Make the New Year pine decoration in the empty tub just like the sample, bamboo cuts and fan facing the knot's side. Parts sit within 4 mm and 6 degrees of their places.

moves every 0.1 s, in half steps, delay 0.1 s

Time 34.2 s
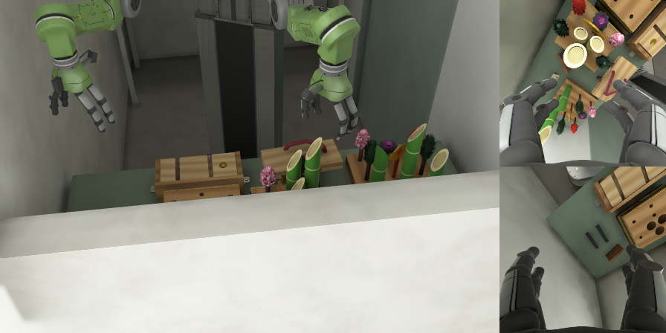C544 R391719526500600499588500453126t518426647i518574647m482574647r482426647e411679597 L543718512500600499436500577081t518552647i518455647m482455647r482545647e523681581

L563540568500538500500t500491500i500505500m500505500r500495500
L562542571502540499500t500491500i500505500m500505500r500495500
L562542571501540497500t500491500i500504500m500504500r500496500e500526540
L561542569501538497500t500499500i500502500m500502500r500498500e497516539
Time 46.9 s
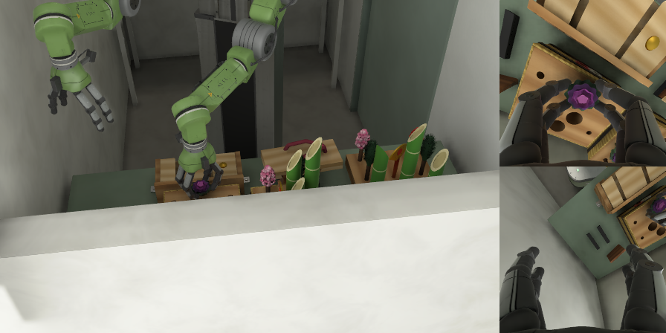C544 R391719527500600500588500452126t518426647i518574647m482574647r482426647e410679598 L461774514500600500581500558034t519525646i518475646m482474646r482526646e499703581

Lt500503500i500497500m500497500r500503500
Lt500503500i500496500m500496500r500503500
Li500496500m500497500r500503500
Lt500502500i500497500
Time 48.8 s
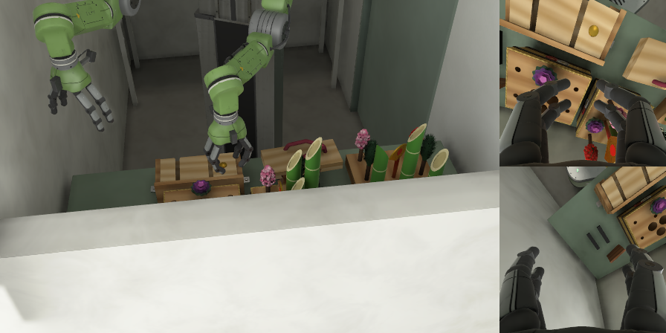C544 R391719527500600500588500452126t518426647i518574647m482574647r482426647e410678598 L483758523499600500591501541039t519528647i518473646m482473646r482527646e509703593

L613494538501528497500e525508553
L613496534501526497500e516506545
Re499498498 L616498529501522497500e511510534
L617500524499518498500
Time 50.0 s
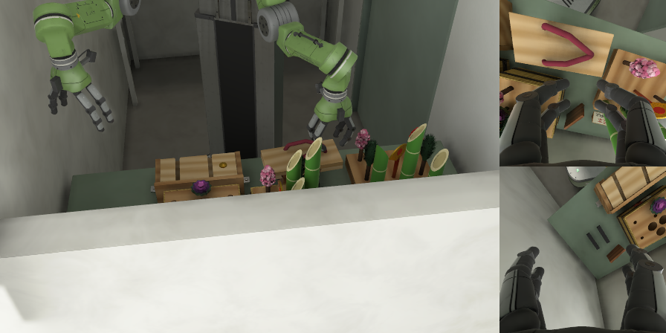C544 R391719526500600500588500452126t518426647i518574647m482574647r482426647e410678598 L551758541499600500592501538040t519528647i518472646m482472646r482528647e516707609

L592494566501468497500
L590496566502476499500
L577500560502486499500
L559508548501492497500
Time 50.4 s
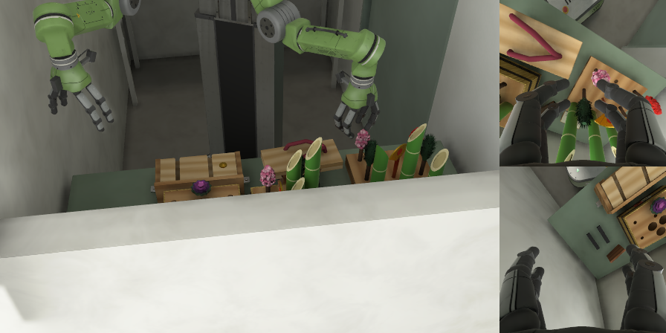C544 R391719526500600500588500452126t518426647i518574647m482574647r482426647e410678598 L569757553499600499583501556040t519528647i518472646m482472646r482528647e516707608

L535516531501496497500
L513518515
L504514505
Re499508498 L501510502e500500500
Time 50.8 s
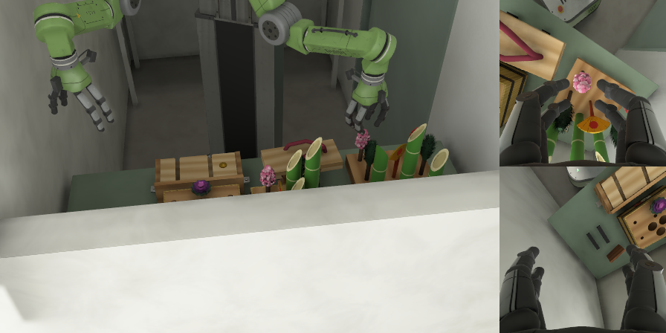C544 R391719526500600500588500452126t518426647i518574647m482574647r482426647e410678598 L575760558499600500582500558040t519528647i518472646m482472646r482528647e517708607

hold
hold
hold
L501516502
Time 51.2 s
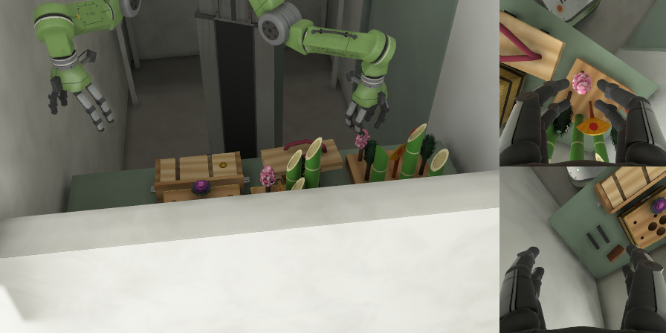C544 R391719526500600500588500452126t518426647i518574647m482574647r482426647e410679598 L575761558500600500582500558040t519528647i518472646m482472646r482528647e517708608

L501534502t500497500i500502500m500502500r500497500
L498548501t500495500i500505500m500505500r500495500
L498554501t500498500i500502500m500502500r500498500
L499546503t500495498i500507498m500508498r500492498
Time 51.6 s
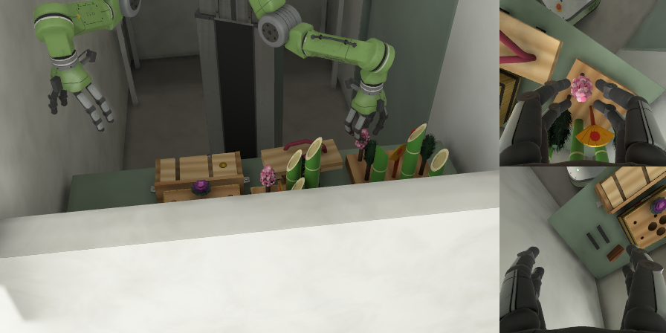C544 R391719526500600500588500452126t518426647i518574647m482574647r482426647e410679598 L575769558500600500582500558034t519525647i518475646m482475646r482525647e517709608

L501532502t500499500i500501500m500501500r500499500
L501514502t500495499i500505499m500505499r500494499
Lt500500501i500499501m500498501r500502501
Lm500499501
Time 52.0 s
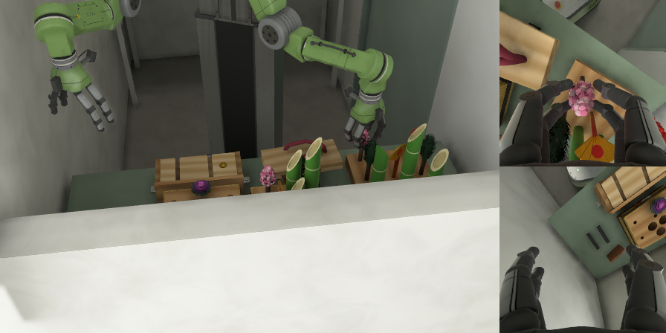C544 R391719526500600500588500452126t518426647i518574647m482574647r482426647e410679598 L576775558500600500582500558027t519521646i518478646m482479646r482521646e517711608

Lt500499501i500500501m500501501r500499501
Lt500495500i500504500m500504500r500495500
Li500504500m500505500
Lt500495500i500505500m500505500r500495500
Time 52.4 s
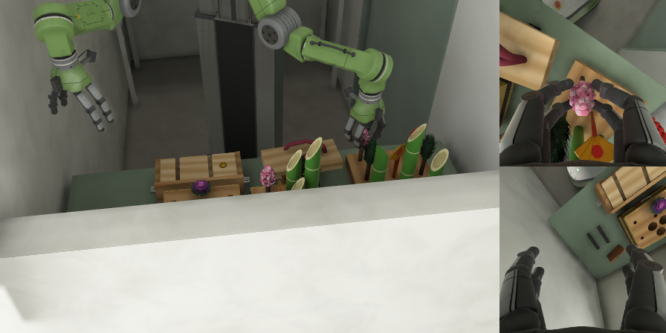C544 R391719526500600500588500452126t518426647i518574647m482574647r482426647e410679598 L575774558500600500582500558024t519519647i518479646m482480647r482519647e517711608

Lt500499500i500501500m500501500r500498500
Lt500496498i500506498m500506498r500494498
L499500503t500492497i500511496m500511496r500488496
Lt500491496i500513495m500514494r500486494
Lm500513495r500488495
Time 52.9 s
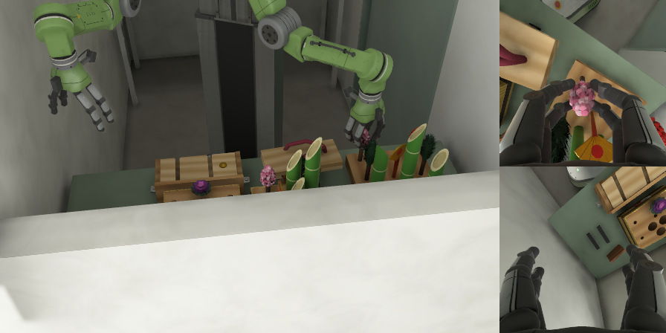C544 R391719526500600500588500452126t518426647i518574647m482574647r482426647e410679598 L575775558500600500582500558019t519517646i518482646m482482646r482517646e517711608

hold
hold
L501482502m500511496
L501464502
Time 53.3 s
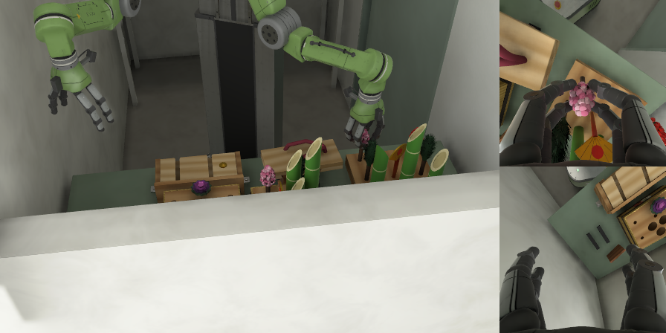C544 R391719526500600500588500452126t518426647i518574647m482574647r482426647e410679598 L575775558500600500582500558017t519515645i518483645m482483646r482515646e517711608

L501450502
L498442501
L488434487
L474428470
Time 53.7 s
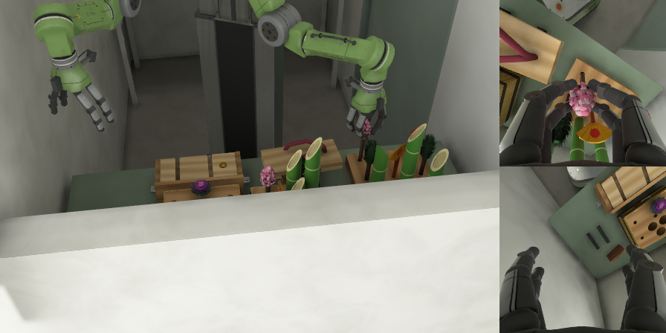C544 R391719526500600500588500452126t518426647i518574647m482574647r482426647e410679598 L575764558500600500582500558015t519515645i518484645m482485645r482515645e517709608

L461428449500502500500
L452428433
L448430426499504503500
Re499498498 L443432426e518474463
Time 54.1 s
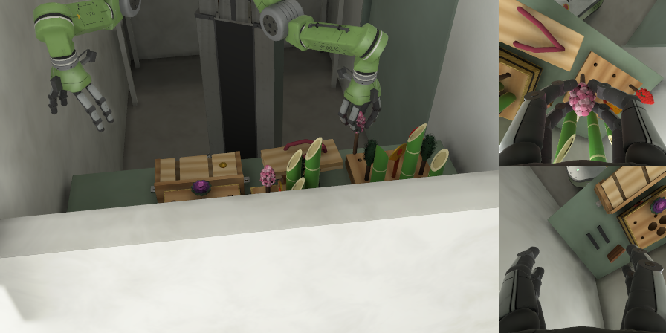C544 R391719526500600500588500452126t518426647i518574647m482574647r482426647e410679598 L567749546501600500582499557015t519515645i518484645m482485645r482514645e518703606

L442432428501504502500
L439430431500504500500
L433426435499504503500
L431426440499504503500
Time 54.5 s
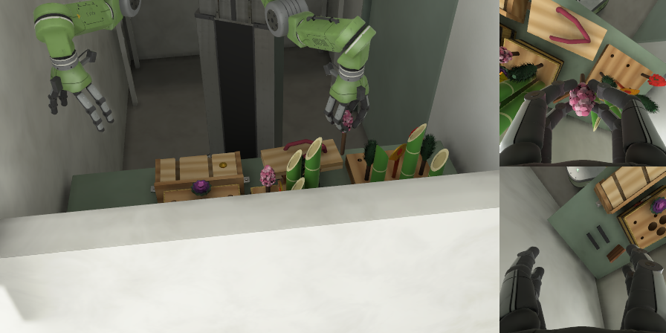C544 R391719526500600500588500452126t518426647i518574647m482574647r482426647e410679598 L555735531501600500584499554015t519515645i518484645m482485645r482514645e521696598

L430430442499506503500
L425434442500506500500
L421442443500504500500
L417454450
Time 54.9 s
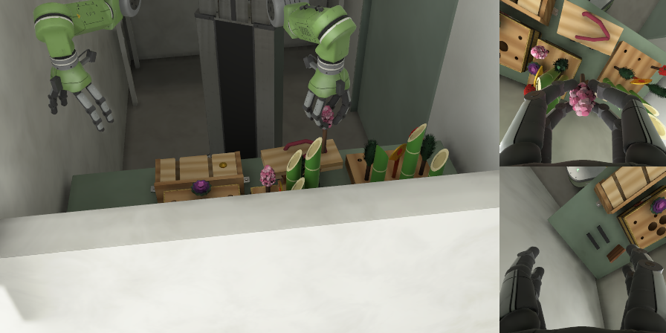C544 R391719526500600500588500452126t518426647i518574647m482574647r482426647e410679598 L540721519501600500586499551015t519515645i518484645m482485645r482514645e521685590

L413474469
L408494487499496503500
L404514495499494503500
L400528494498494501500
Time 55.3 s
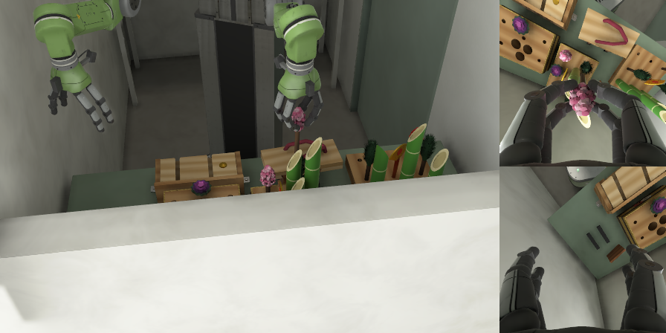C544 R391719526500600500588500452126t518426647i518574647m482574647r482426647e410679598 L521717513500600500585500552014t519515645i518484645m482485645r482514645e517681585

L397538492498494501500
L396546495499494503500
L394550498501494502500
L399550500
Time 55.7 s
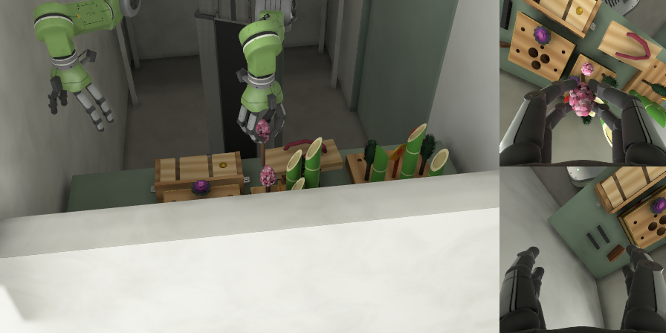C544 R391719526500600500588500452126t518426647i518574647m482574647r482426647e410679598 L500726511500600500583500556014t519515645i518484645m482485645r482514645e512685584

L411550505498498501500
L427550506499498503500
L453542504499498503500
L478536503
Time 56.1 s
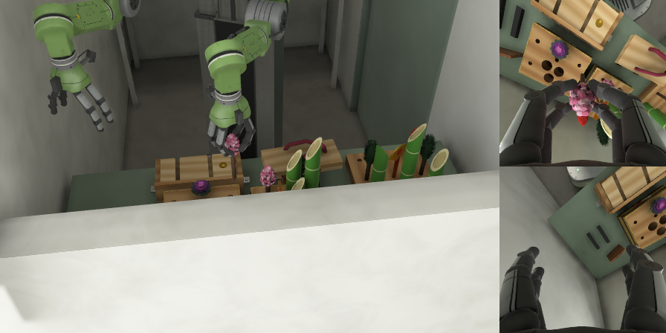C544 R391719526500600500588500452126t518426647i518574647m482574647r482426647e410679598 L482736511500600500582500558014t519515645i518484645m482485645r482514645e507690583

L494526502
L501518502
L501510502
L501506504
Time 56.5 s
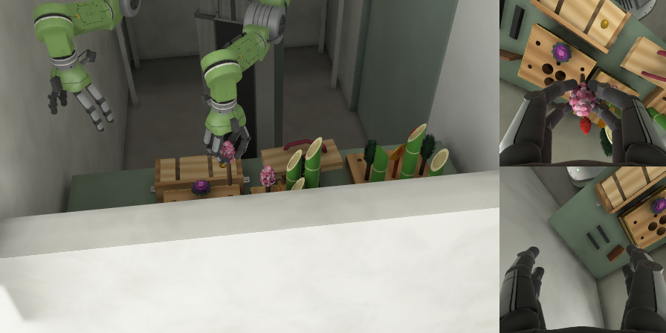C544 R391719526500600500588500452126t518426647i518574647m482574647r482426647e410679598 L481741511500600500582500558014t519515645i518484645m482485645r482514645e506693583

L501502504
hold
hold
L499518504
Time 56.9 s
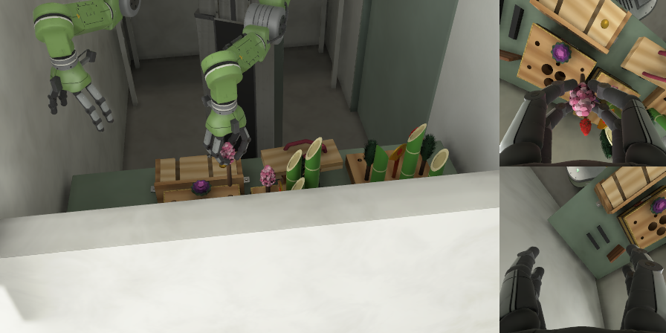C544 R391719526500600500588500452126t518426647i518574647m482574647r482426647e410679598 L481742511500600500582500558014t519515645i518484645m482485645r482514645e506693583

L497534505t499494498i501509497m501508497r501492497
L496538508
L497530505
L499524504
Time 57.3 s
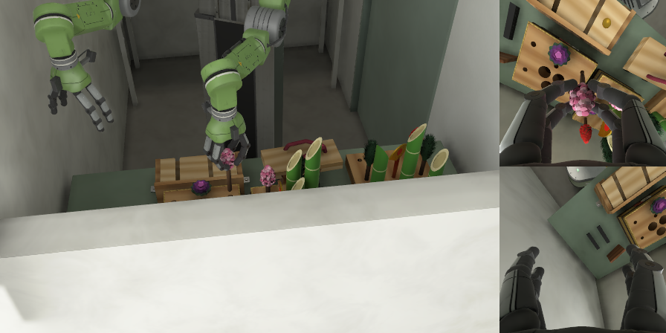C544 R391719526500600500588500452126t518426647i518574647m482574647r482426647e410679598 L480748512500600500582500558014t519515645i518484645m482485645r482514645e506695584

L499516503
L499514503
L501512502
L501514502
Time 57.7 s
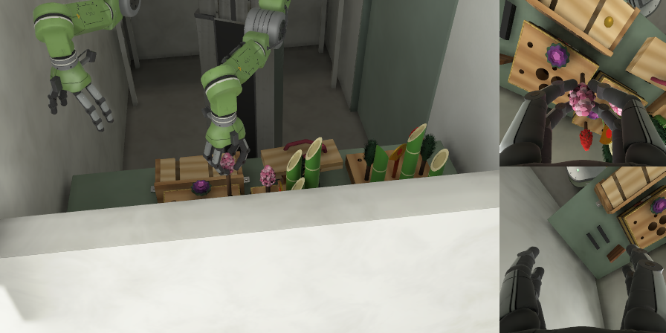C544 R391719526500600500588500452126t518426647i518574647m482574647r482426647e410679598 L480752512500600500582500558014t518515645i518484645m482485645r482514645e507697585

L501514502
hold
L501502502
hold
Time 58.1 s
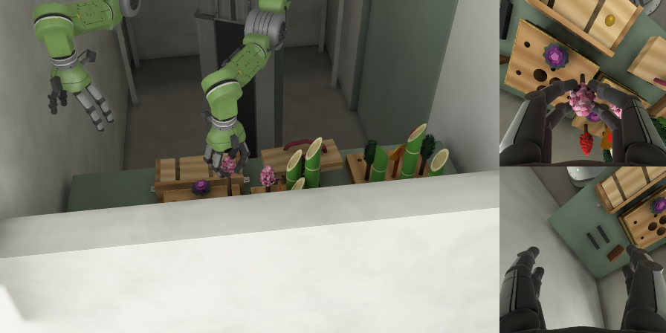C544 R391719526500600500588500452126t518426647i518574647m482574647r482426647e410679598 L480755512500600500582500558014t518515645i518484645m482485645r482514645e507698585

hold
L501512502
L501528502
L501540502
L502542499
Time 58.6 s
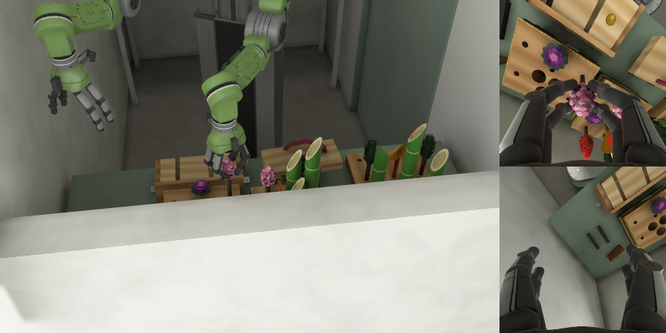C544 R391719526500600500588500452126t518426647i518574647m482574647r482426647e410679598 L480757512500600500582500558014t518515645i518484645m482485645r482514645e507699585

L502536499
L501524502t500496498i500507497m500506498r500494498
Lt500499499i500502499m500502499r500498499
Lt500501500i500499500m500499500r500501500
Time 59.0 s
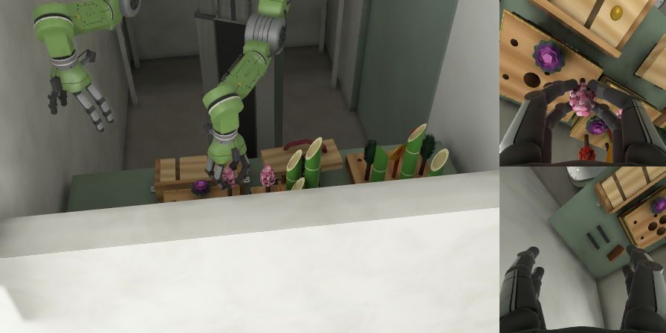C544 R391719526500600500588500452126t518426647i518574647m482574647r482426647e410679598 L480765512500600500582500558014t518515645i518484645m482485645r482514645e507702585

L501498502t500501500m500499500r500501500
Lt500502500i500498500m500498500r500502500
Lt500502500i500498500m500498500r500502500
Lt500504500i500496500m500496500r500504500
Li500496500m500496500
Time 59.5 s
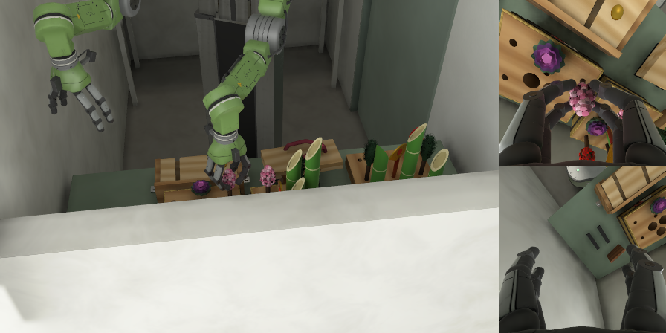C544 R391719526500600500588500452126t518426647i518574647m482574647r482426647e410679598 L480765512500600500582500558019t519517645i518482645m482483645r482517645e507702585

hold
Lt500501500r500502500
Lt500502501i500499501m500498501r500503501
Li500499501
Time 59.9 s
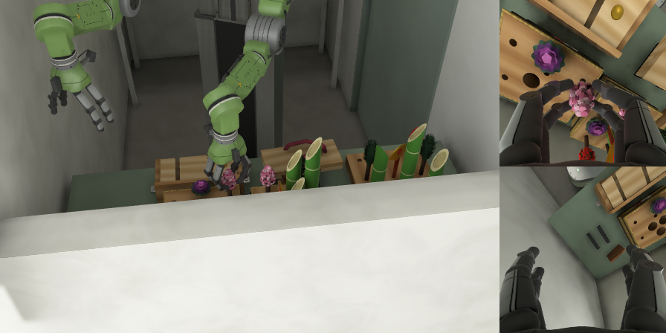C544 R391719526500600500588500452126t518426647i518574647m482574647r482426647e410679598 L480766512500600500582500558026t519521645i518478645m482479645r482520645e507702585

Lt500502501i500499501m500498501
hold
Lr500501500
Li500499500
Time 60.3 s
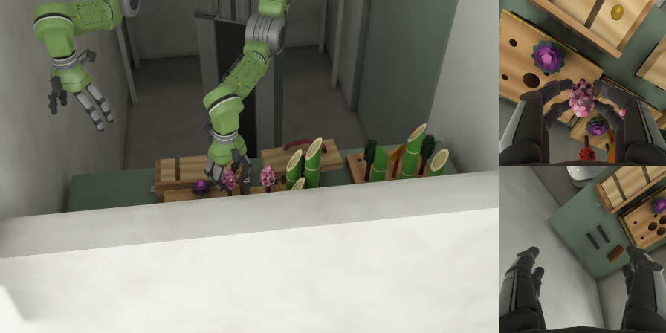C544 R391719526500600500588500452126t518426647i518574647m482574647r482426647e410679598 L480766512500600500582500558030t519523646i518477646m482477646r482522646e507702585

hold
hold
hold
L501482502t500503500i500497500m500497500r500503500
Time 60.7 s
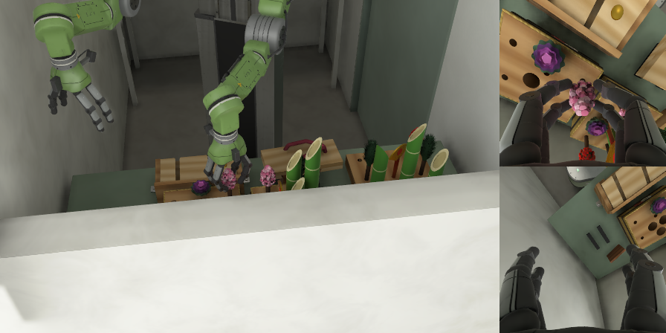C544 R391719526500600500588500452126t518426647i518574647m482574647r482426647e410679598 L480766512500600500582500558031t519523646i518476646m482477646r482523646e507702585

L501464502
L501446502t500507500i500494500m500493500r500507500
L503436503m500495500r500505500
L516434505500502500500
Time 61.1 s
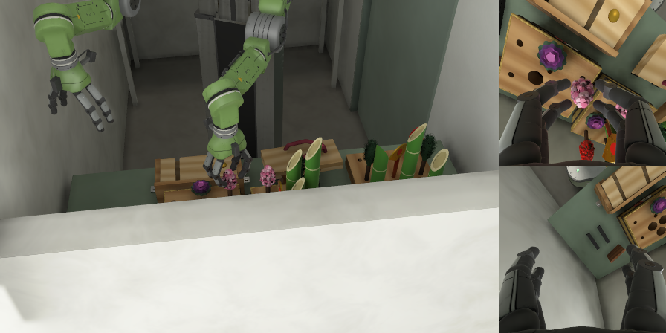C544 R391719526500600500588500452126t518426647i518574647m482574647r482426647e410679598 L480759512500600500582501558037t519526647i518473646m482474646r482526646e507700585

L535438510500504500500
L563450520502510499500
L588460527502514499500
L606470532502514499500
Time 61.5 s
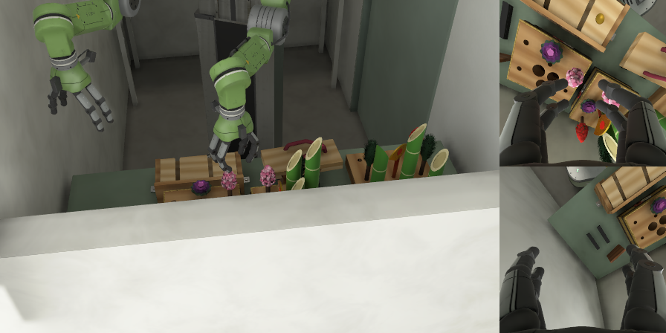C544 R391719526500600500588500452126t518426647i518574647m482574647r482426647e410679598 L487747514499600499584501555044t519530647i518470646m482470646r482530646e509696588

L611476532500514500500
L611482532499516498500
L613486532501516497500
L614490529501516497500
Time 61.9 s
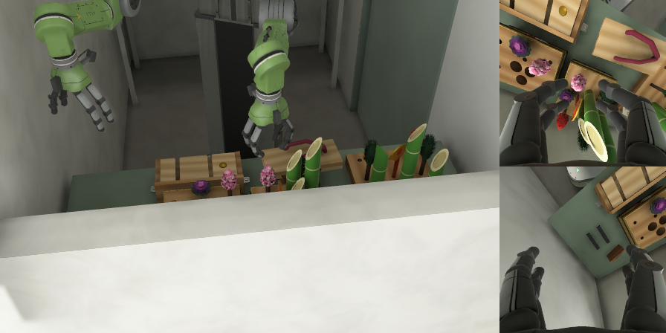C544 R391719527500600500588500452126t518426647i518574647m482574647r482426647e410679598 L509742520499600499589501546044t519530647i518470646m482470646r482530646e515695596

L613494527501516497500
L614500529499516498500
L616502529499516498500
L615504527501516497500
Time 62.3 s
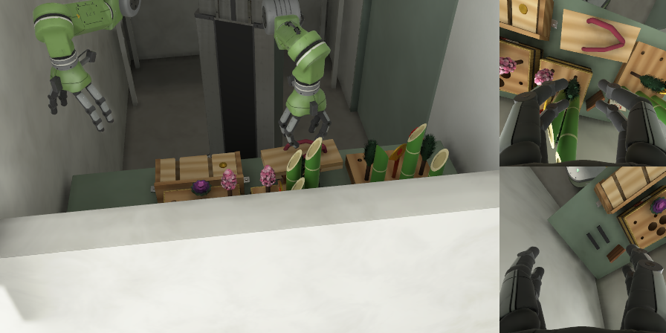C544 R391719526500600500588500452126t518426647i518574647m482574647r482426647e410679598 L532740525499600499594501535044t519530647i518470646m482470646r482530646e517696599

L615504525501518497500
L615506525499518498500
L615506525499516498500
L615506525499516498500
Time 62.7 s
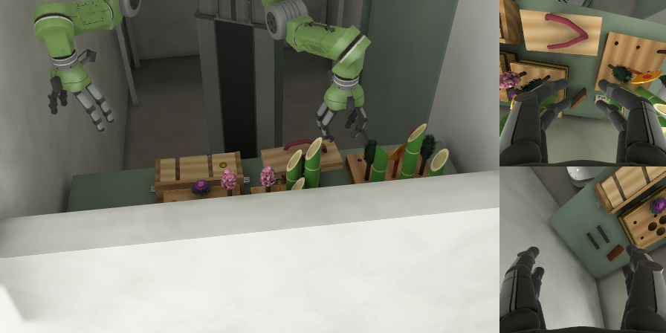C544 R391719526500600500588500452126t518426647i518574647m482574647r482426647e410679598 L553741530499600500597501525044t519530647i518470646m482470646r482530646e522698597

L615506525501516497500
L615506525501516497500
L615508525499516498500
L615508525499516498500
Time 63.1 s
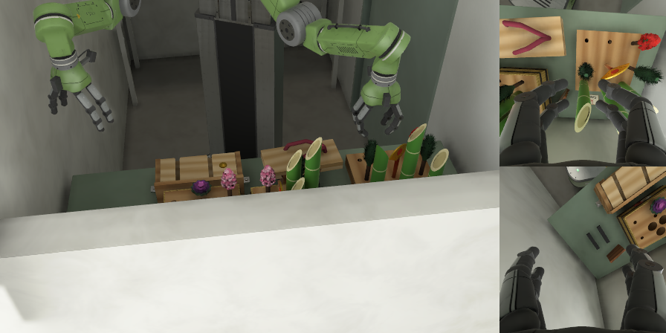C544 R391719526500600500588500452126t518426647i518574647m482574647r482426647e410679598 L576743535499600500599501514044t519530647i518470646m482470646r482530646e531699592

L615510525499516498500
L614512523499516498500
L610516522499516498500
L590520520499512496500
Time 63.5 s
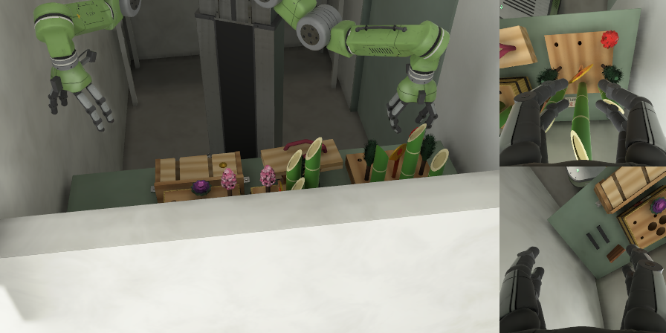C544 R391719526500600500588500452126t518426647i518574647m482574647r482426647e410679598 L602745540498600500600502501044t519530647i518470646m482470646r482530646e544699587

L567526514499508496500
L537526510499506496500
L514522506
L501516502
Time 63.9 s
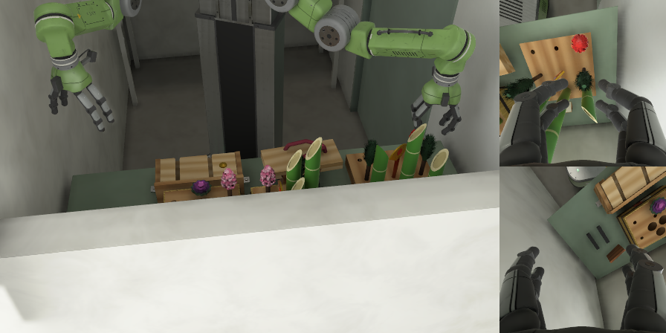C544 R391719526500600500588500452126t518426647i518574647m482574647r482426647e410679598 L617750543499600500600501494044t519530647i518470646m482470646r482530646e553699585

L500508500
L500502500
L501500502500500500500
hold
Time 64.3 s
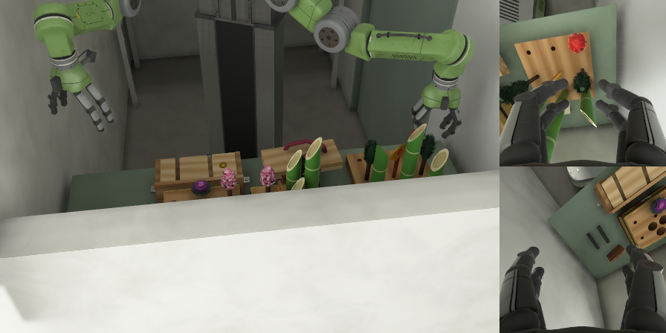C544 R391719526500600500588500452126t518426647i518574647m482574647r482426647e410679598 L617753543500600500600500493044t519530647i518470646m482470646r482530646e553700585

hold
hold
hold
L497498503
L497498503
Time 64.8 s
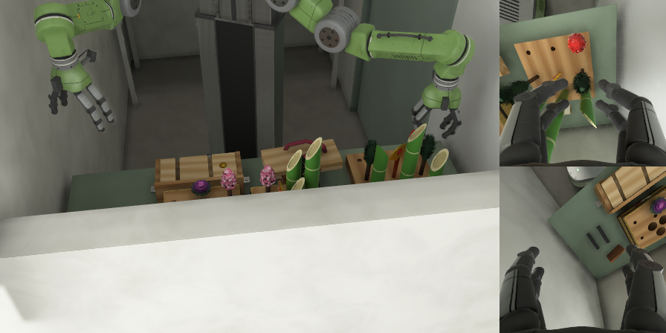C544 R391719526500600500588500452126t518426647i518574647m482574647r482426647e410679598 L618753543500600500600500493044t519530647i518470646m482470646r482530646e553700585

L497498503
hold
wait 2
L498512501
L499526498t500497500i500502500m500503500r500498500
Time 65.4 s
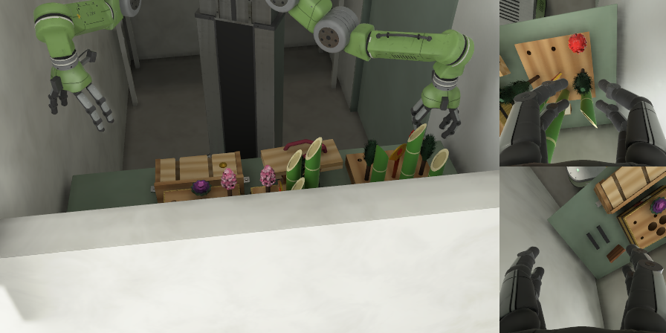C544 R391719526500600500588500452126t518426647i518574647m482574647r482426647e410679598 L617753543500600500600500493044t519530647i518470646m482470646r482530646e553700585

L499542498t500495500i500505500m500505500r500495500
L500546500
L497542503
L499526503t500494498i500509498m500509498r500491498
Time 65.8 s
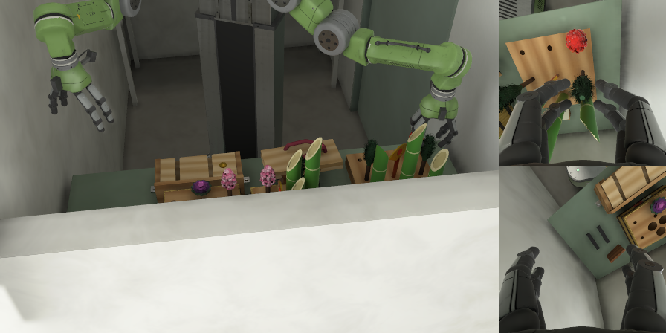C544 R391719526500600500588500452126t518426647i518574647m482574647r482426647e410679598 L617762542499600500600501493036t519526647i518474646m482474646r482526646e553702585

L499510503t500499500i500501500m500501500r500499500
Lm500499500r500501500
Lt500502501i500497501m500496501r500504501
L499498503t500499501i500501501m500501501r500498501
